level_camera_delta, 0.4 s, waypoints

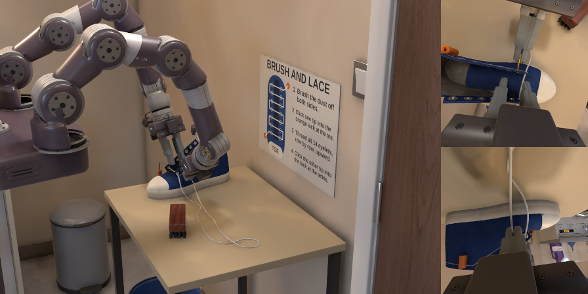R -100 710 1689, -36 65 67, -84 8 -53, 2. L -138 681 1745, 29 92 -28, -82 8 -57, 26. Base. Camera 782, 0 35 94, 100 1 0

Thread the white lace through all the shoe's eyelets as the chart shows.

R493499510500500500498 L500501500 B500500500
